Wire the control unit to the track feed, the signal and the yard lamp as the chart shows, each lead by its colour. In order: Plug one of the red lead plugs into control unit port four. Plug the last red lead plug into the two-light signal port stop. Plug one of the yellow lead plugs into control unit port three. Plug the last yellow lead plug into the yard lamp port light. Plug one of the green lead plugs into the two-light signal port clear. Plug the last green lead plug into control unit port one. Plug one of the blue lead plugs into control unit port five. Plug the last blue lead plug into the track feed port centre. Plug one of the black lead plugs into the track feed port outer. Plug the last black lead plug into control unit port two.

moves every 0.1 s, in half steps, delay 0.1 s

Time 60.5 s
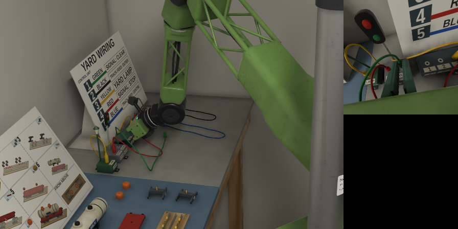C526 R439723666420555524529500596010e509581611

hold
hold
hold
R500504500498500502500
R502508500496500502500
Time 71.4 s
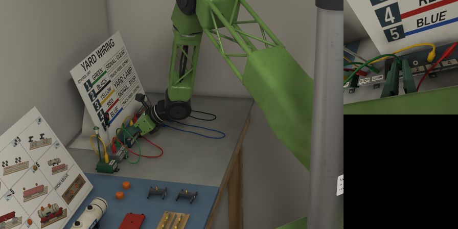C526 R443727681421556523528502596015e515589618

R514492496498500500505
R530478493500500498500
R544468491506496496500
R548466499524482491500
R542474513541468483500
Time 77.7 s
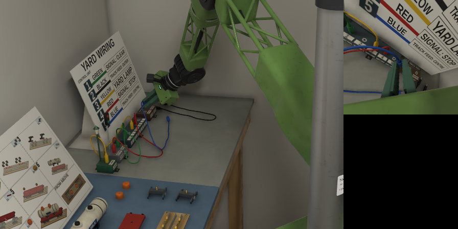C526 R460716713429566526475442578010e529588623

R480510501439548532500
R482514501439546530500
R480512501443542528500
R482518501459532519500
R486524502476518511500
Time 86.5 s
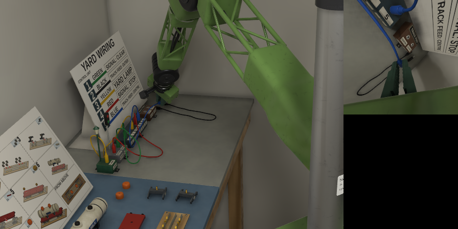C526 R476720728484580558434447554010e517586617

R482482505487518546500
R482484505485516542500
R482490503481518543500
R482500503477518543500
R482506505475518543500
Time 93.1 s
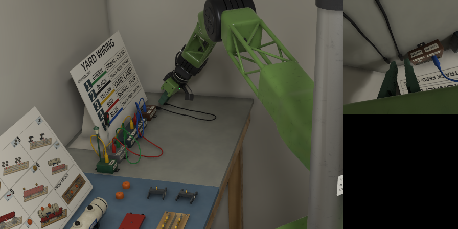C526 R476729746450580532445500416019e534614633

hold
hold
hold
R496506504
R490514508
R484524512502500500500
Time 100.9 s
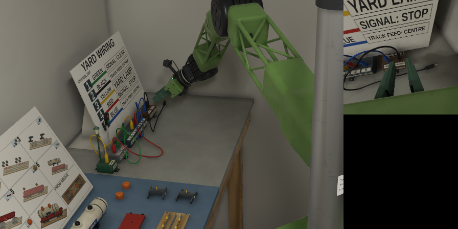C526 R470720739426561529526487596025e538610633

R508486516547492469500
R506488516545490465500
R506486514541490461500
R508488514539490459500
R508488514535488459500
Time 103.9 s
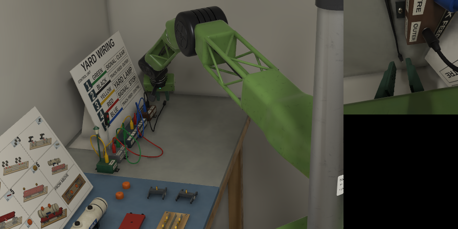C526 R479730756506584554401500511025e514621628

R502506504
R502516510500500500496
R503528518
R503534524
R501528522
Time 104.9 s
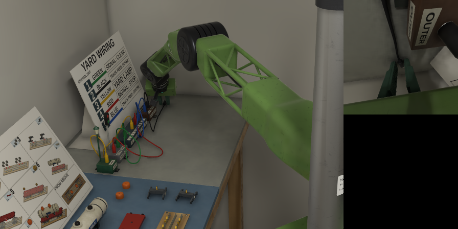C526 R479737761506584554401500511018e514633630

hold
hold
hold
hold
hold
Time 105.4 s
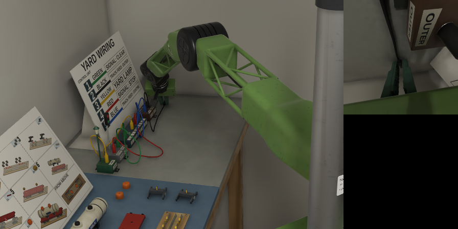C526 R479737761506584554401500511010e514633630

hold
R502494500
R502482498
R506460496502502502500
R508442490502504504500
R507434474504514514500
R501442458505524524500
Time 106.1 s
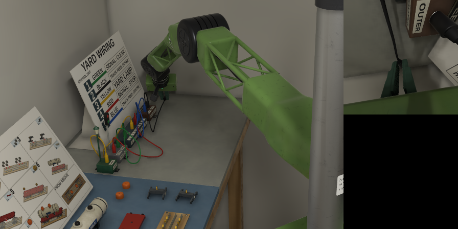C526 R480730760506584555401499512010e515624629

R496450446507528532500
R496456442507530538500
R496460444505530540500
R493464448501526540500
R493468450499524538500
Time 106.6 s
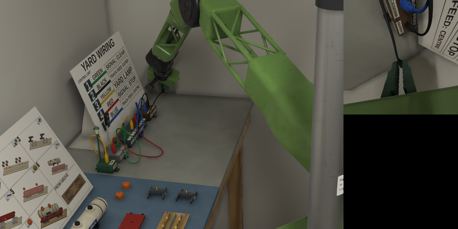C526 R480716746495580560412468535010e518597622

R497474460499518532500
R497482472497512522500
R499488480497510518500
R499488478497510518500
R499484478497510518500
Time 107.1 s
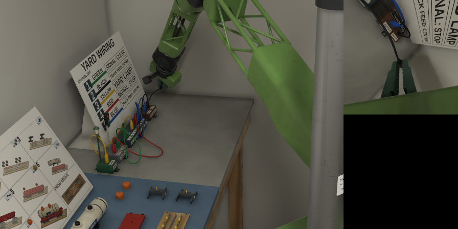C526 R479710737484578561430448548010e521584617

R497486480497510518500
R497490478497510518500
R495488474495510520500
R493486472495510522500
R493486472495510524500
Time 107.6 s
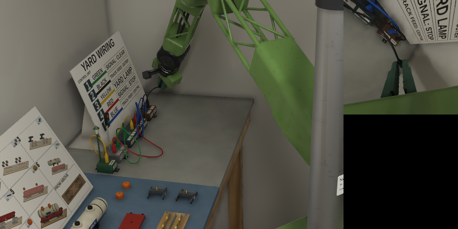C526 R478706731476576561445438556010e523578615

R493490472493510524500
R489490472491510524500
R479494465489512528500
R469498459485512534500
R465500457483512538500
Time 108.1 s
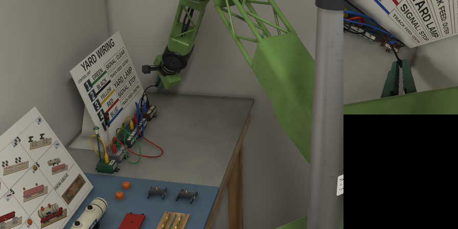C526 R474703723465573559467432565010e525572612

R461502455479514539500
R457504453475514541500
R453504451473512543500
R453504451467512543500
R450504447463512545500
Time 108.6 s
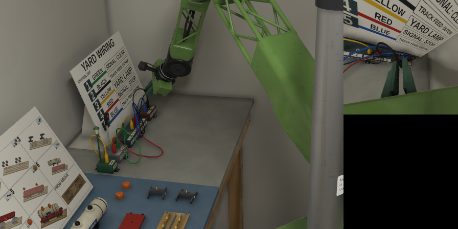C526 R463703711446568550501441580010e524570611

R448504442459510545500
R446504442453510545500
R448508444451508541500
R455524451457504533500
R467540461467502523500
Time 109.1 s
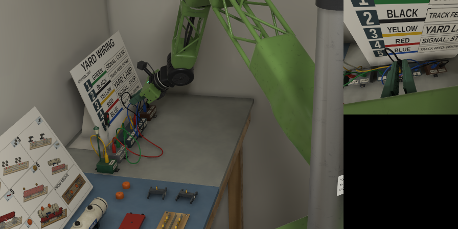C526 R450704696426559532527482595010e522574612

R481558475482500513500
R492568488
R500562494
R502548498
R500530498
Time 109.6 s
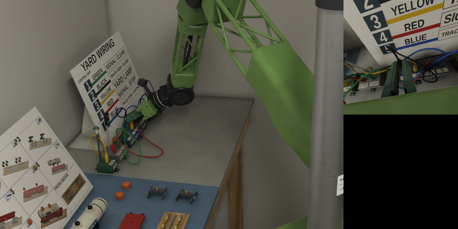C526 R445719690419554524528501596010e519586618

R500514500
hold
hold
R500502500
hold
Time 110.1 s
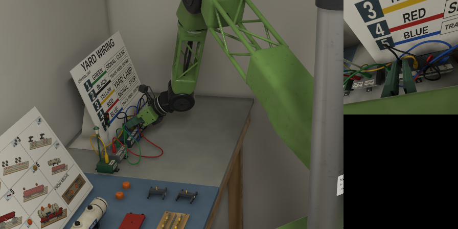C526 R445723690419554524528500596010e519589619

R500502500
R502506498502502500500
R502510498
R502512498
R500514500
R500516500
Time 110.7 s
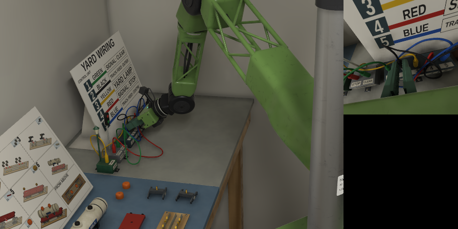C526 R446724690420554525529499596010e519590619

R500522500500500498500
R500524500
R500524500
hold
R500512500
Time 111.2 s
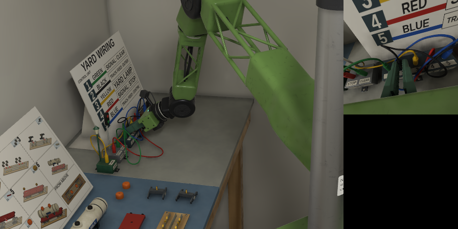C526 R446727690419553525529499596010e518593621

R500506500
R500500500
hold
hold
hold
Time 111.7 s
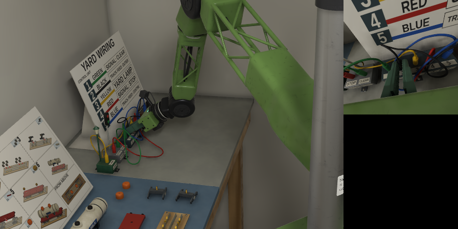C526 R446727690420554525529499596010e518593620

R500500500500500500511
hold
R506498498
R514492494
R530480491
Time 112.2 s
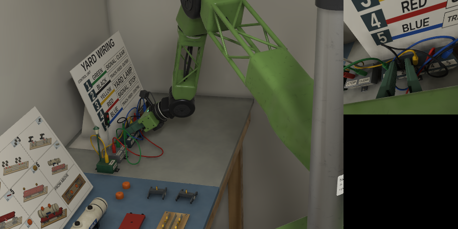C526 R446727690420554525529499596022e519592620

R544470485500498500509
R557462478
R561458470500500500515
R561454458
R562450448498500500519
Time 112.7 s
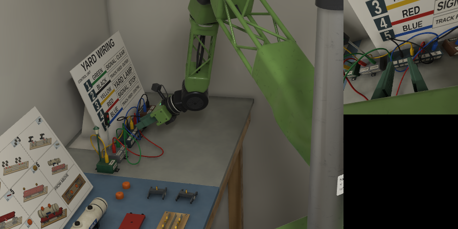C526 R458719685420554525529499596038e527582619

R562450444
R556454448500498500509
R539468463
R521484481
R506496492
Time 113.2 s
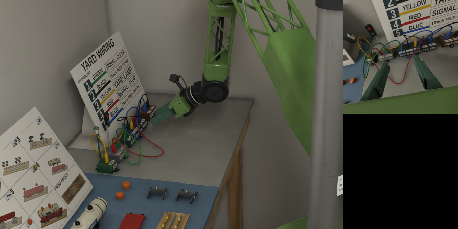C526 R473707672420554525529499596060e537566613

hold
hold
R500500500
hold
hold
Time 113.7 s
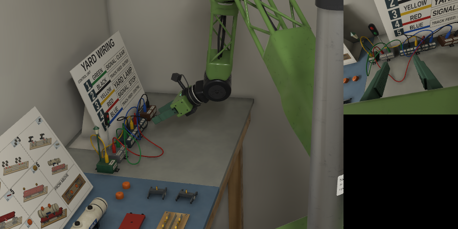C526 R474706671419554525529499596060e538565612

hold
hold
hold
hold
hold
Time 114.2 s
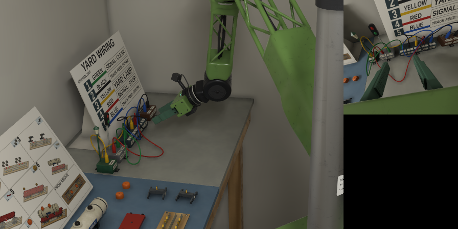C526 R474706671419554525529499596060e538565612

done
